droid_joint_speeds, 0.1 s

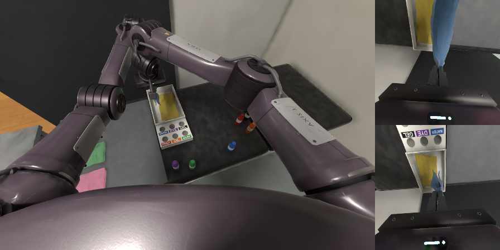R joints 86 -14 -80 49 -77 -26 128, 592 165 287, 38 13 -91, -33 94 0, 3. L joints 71 1 -6 28 -6 -85 27, 775 231 286, 24 9 -97, -33 94 0, 3. Torso joints 736. Base. Camera 127 2 734, 52 0 -85, 1 -100 0

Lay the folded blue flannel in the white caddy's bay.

[0.00, -0.03, -0.01, -0.06, 0.02, 0.01, -0.04, 0.96, 0.01, 0.00, 0.00, 0.00, 0.00, -0.01, 0.00, 0.95, -0.005, 0.000, 0.000, 0.00]
